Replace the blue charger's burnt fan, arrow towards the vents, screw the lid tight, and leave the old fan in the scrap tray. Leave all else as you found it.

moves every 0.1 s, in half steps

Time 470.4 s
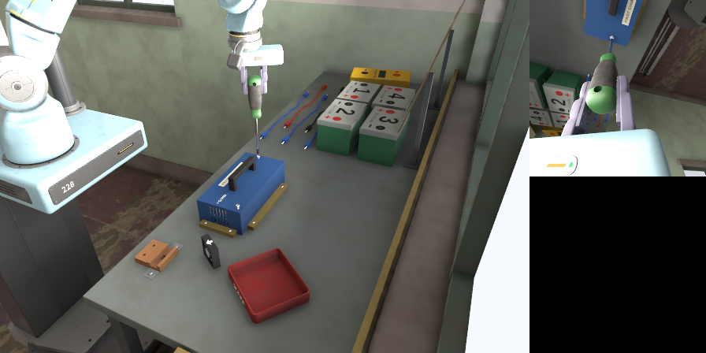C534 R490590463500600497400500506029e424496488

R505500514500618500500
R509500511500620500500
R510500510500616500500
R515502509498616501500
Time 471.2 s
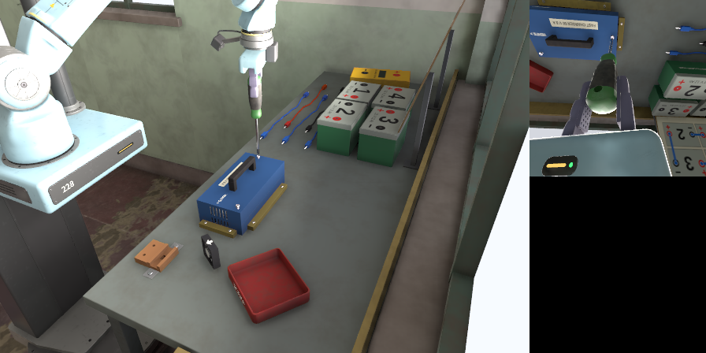C534 R495590465497600500518500598029e431516510

R512502493500614500500
R510500490500604500500
R507500489500594500500e519536511
R504500489500592500500
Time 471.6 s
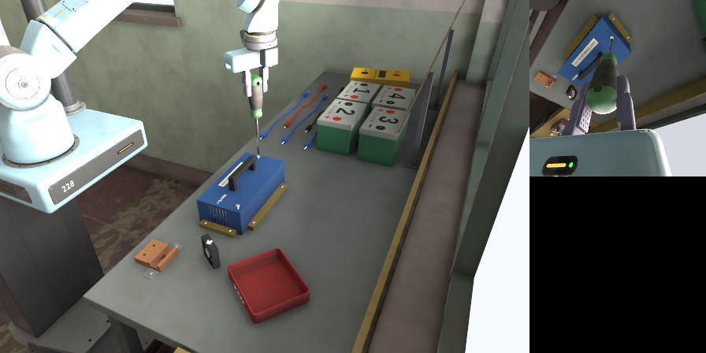C534 R497590464498600502583500555029e436526515

R501500484500604500500
R499502486500614500500
R496502485500616500500
R495500486500616500500
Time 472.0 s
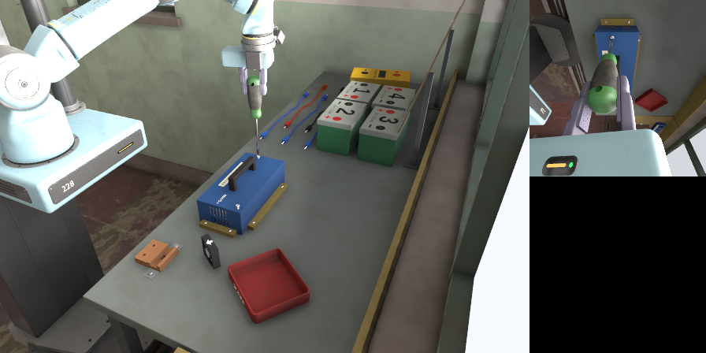C534 R497590461501600503597500475029e440538519

R490500487500618500500
R487500490500618500500e515574513
R488502494500616500500
R488502497500614500500
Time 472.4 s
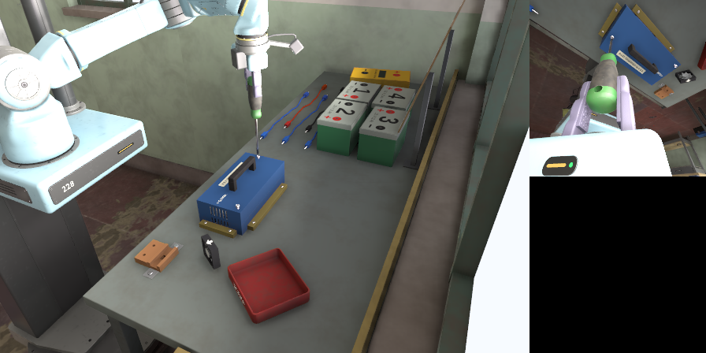C534 R494590459503600501531500405029e443554522

R487500500500604500500e506548505
R486500501500598500500e499522506
R487500503500594500500e490504513
R489500509499594498500e488500514
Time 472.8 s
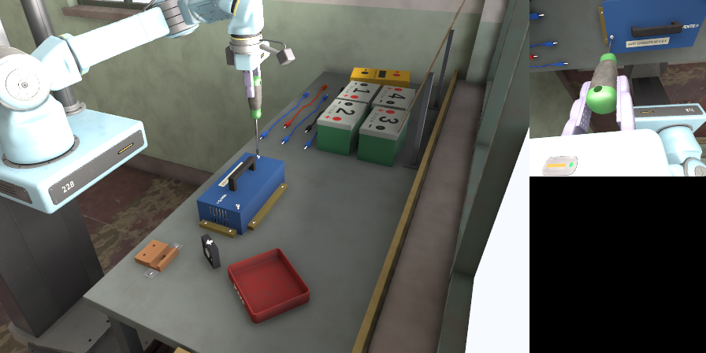C534 R491590459503600498458500409029e443560523

R492500509500594500500e488500514
R492500509500594500500e492500509
R495500509500592500500e492498509
R498498507500562500500e493500508
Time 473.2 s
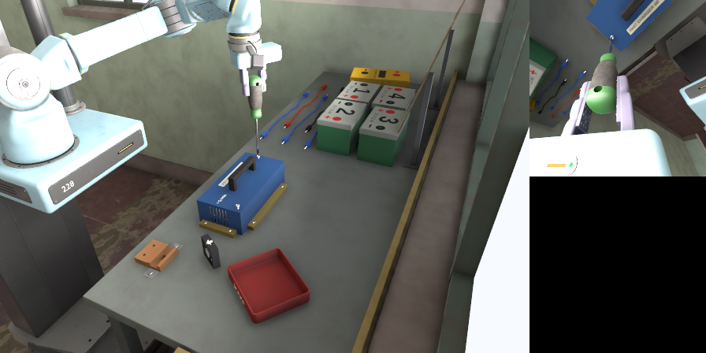C534 R490590461501600497411500455029e441560525

R500500503500526500500
hold
hold
R499510498e498498501
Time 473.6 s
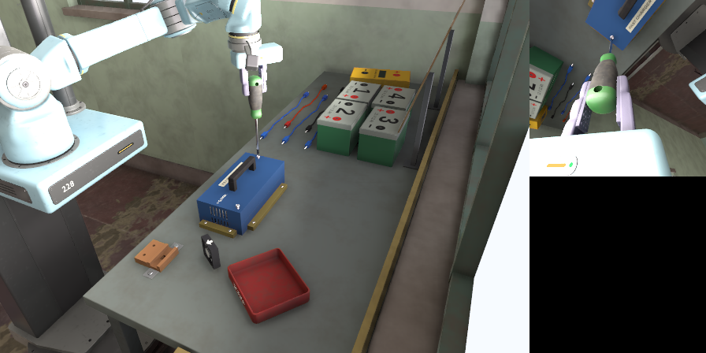C534 R490590461501600497408500460029e441561526

R499520498e497496502
R500516500e497498502
hold
hold
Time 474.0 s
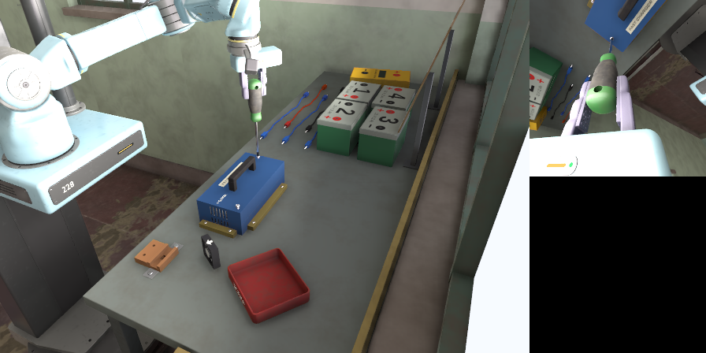C534 R490592461502600497408500460029e440559526

hold
R502508493500450500500
R506508488500400500500
R507508487500382500500
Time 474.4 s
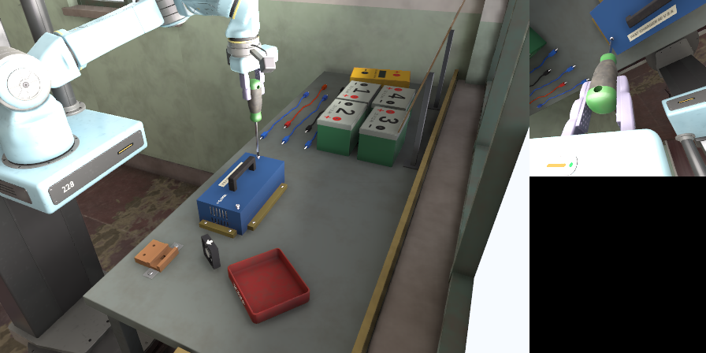C534 R490592459504600498437501423029e439554525

R514508489500378503500
R515508491500380503500
R516508495500380503500
R514508499498382501500
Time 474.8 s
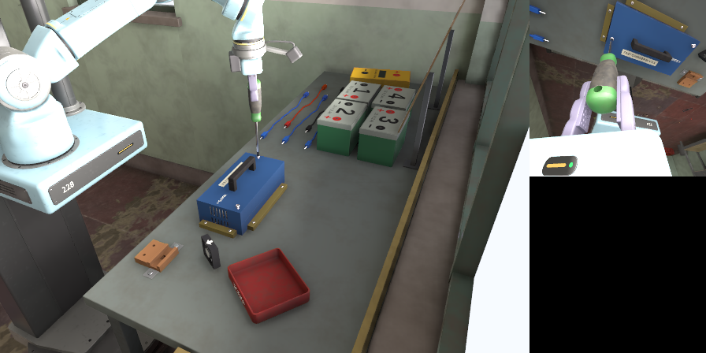C534 R493592458504600501509500400029e438538520

R516508501498378501500
R514508505498378501500
R513508507498378501500
R512508509498380501500
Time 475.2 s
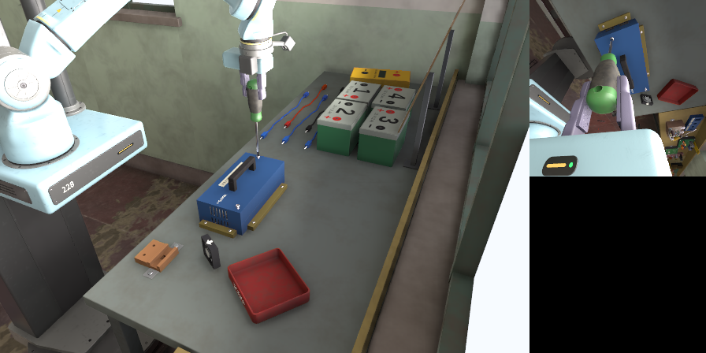C534 R496592459502600504584500446029e436524512

R510508510498380501500
R504508512499380498500
R503508513499378498500
R501508514497380500500e488456461
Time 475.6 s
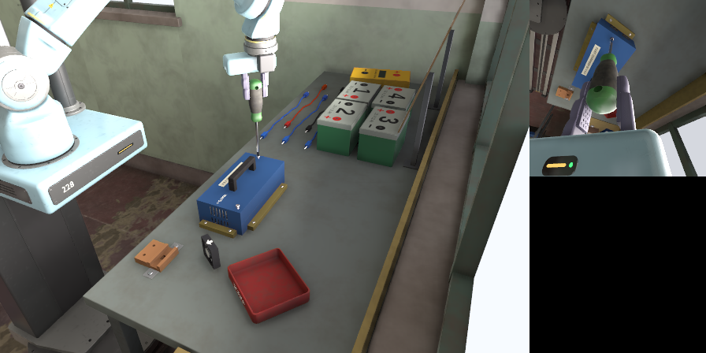C534 R497592463498600504591500542029e434513503

R497508512499380498500
R492508509500378497500
R491508507500378497500
R487508510498380497500
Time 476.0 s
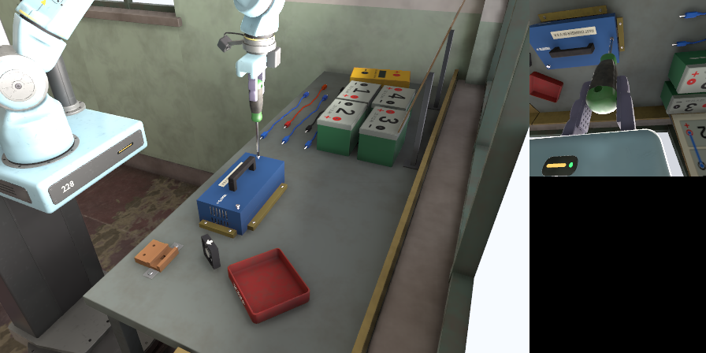C534 R495592465495600502523500597029e431504494

R486508508498378497500e482466461
R486508501500380497500
R486508495502380499500
R488508494502388499500
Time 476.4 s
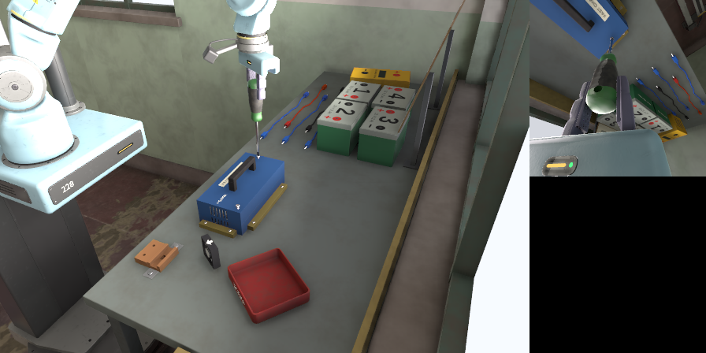C534 R492592465497600497440500580029e427497486

R491508492502396499500
R493508491502398499500
R494508489502400499500
R496508488502400499500
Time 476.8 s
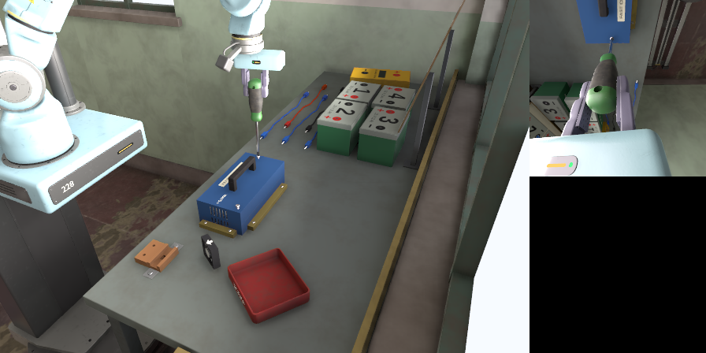C534 R490592463499600496401499517029e426494481

R496508488502402499500
R497508487502402499500
R501508492500432500500
R500508497500470500500
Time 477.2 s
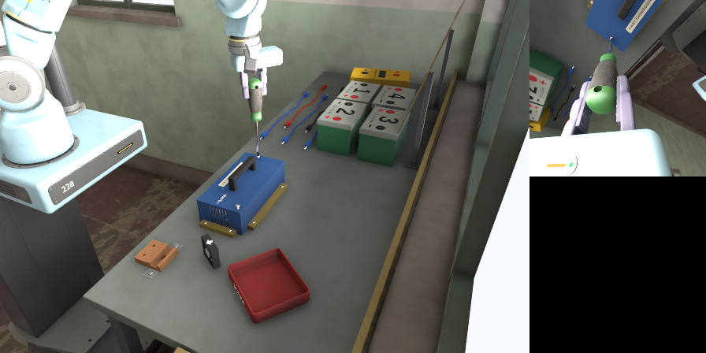C534 R490592461501600497408500461029e425493480

hold
hold
R500496500e501504514
R502486499501508502500e497504525
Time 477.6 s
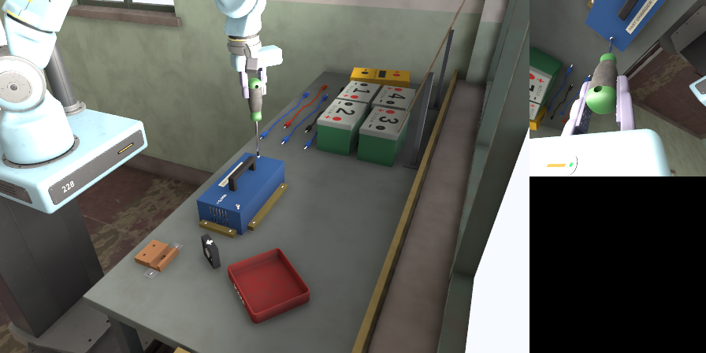C534 R490591461502600497408500460029e424493481

R499486508500550500500e498510537
R500494513500594500500
R504500518498614501500
R508500514498616501500
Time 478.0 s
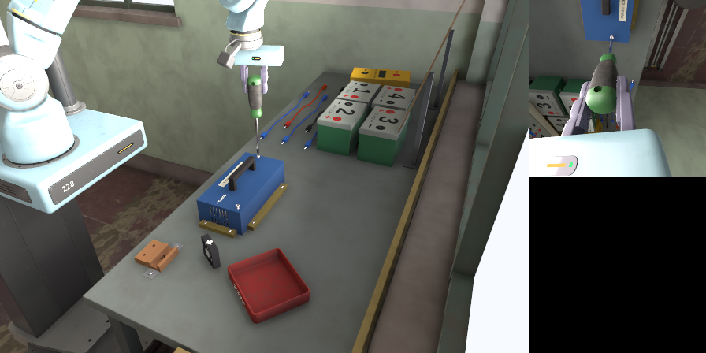C534 R490590464499600497404500529029e424497491

R509500511500618500500
R512500509500618500500
R513502507500618500500e518546546
R514502505500618500500e520548542
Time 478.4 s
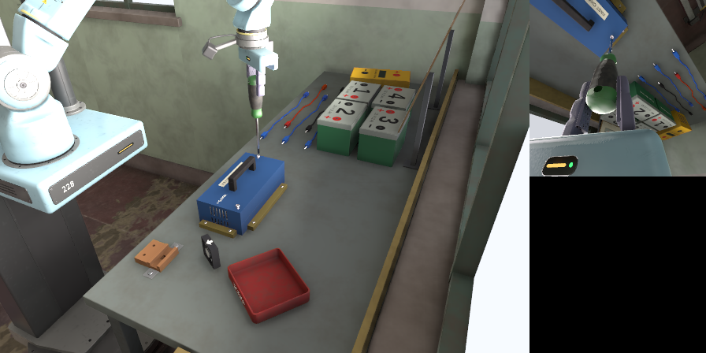C534 R493590466497600499462500593029e428507503

R513500500500618500500e523552540
R517500499498618501500e527556538
R515502496498618501500e527558532
R511502491500618500500e526560528
